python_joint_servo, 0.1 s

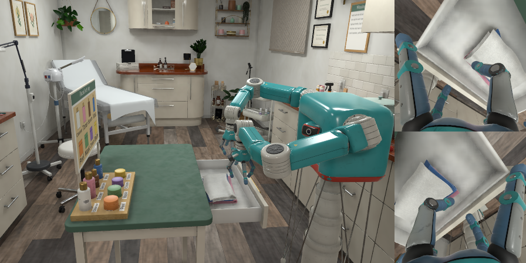R joints 87 58 -91 107 91 -70 -121, 450 -216 860, 2 1 -100, -99 -12 -2, 35, tips 0 -23 123, 96 0 108, 0 25 123, -95 0 110. L joints 71 29 -63 99 -105 97 87, 422 64 864, 0 -1 -100, 99 12 0, 58, tips 0 36 123, 95 0 110, 0 -35 124, -97 0 108. Torso joints 401. Base. Camera 583 1290 1426, 2 -96 -29, -100 -3 2
right.servo_j([1.520, 1.010, -1.588, 1.868, 1.587, -1.229, -2.107])
right.gripper.move(0.035)
right.move_thumb(0.000, -0.023, 0.123)
right.move_index(0.096, 0.000, 0.108)
right.move_middle(0.000, 0.025, 0.123)
right.move_ring(-0.095, 0.000, 0.110)
left.servo_j([1.244, 0.512, -1.095, 1.734, -1.830, 1.693, 1.516])
left.gripper.move(0.058)
left.move_thumb(0.000, 0.036, 0.123)
left.move_index(0.095, 0.000, 0.110)
left.move_middle(0.000, -0.035, 0.124)
left.move_ring(-0.097, 0.000, 0.108)
torso.move(0.401)
base.move(0.000, 0.000, 0.000)

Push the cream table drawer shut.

right.servo_j([1.540, 1.034, -1.615, 2.010, 1.478, -1.183, -1.955])
right.gripper.move(0.021)
right.move_thumb(0.000, -0.016, 0.123)
right.move_index(0.096, 0.000, 0.109)
right.move_middle(0.000, 0.018, 0.123)
right.move_ring(-0.096, 0.000, 0.109)
left.servo_j([1.234, 0.555, -1.081, 1.800, -1.814, 1.708, 1.528])
left.gripper.move(0.103)
left.move_thumb(0.000, 0.060, 0.123)
left.move_index(0.097, 0.000, 0.108)
left.move_middle(0.000, -0.063, 0.124)
torso.move(0.399)
base.move(0.000, 0.000, -0.001)
